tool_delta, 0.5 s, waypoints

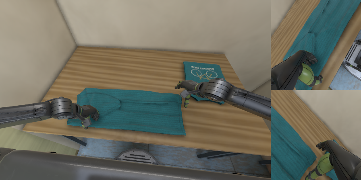R 249 511 325, 0 100 0, -16 0 99, 96, tips 15 -12 123, 21 106 124, 4 106 126, -13 107 122, -28 104 102. L -237 589 204, -16 94 -29, -47 -33 -82, 50, tips 15 -15 124, 21 -79 125, 4 -80 125, -13 -80 122, -27 -82 109. Base. Head 6 54. Camera 629, 0 81 58, 100 0 0

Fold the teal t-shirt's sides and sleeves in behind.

R500500500t500500500m500500499r500500500l500500500 L492516480506504488499t500500500i500499500r500500500l500500500 B500500500
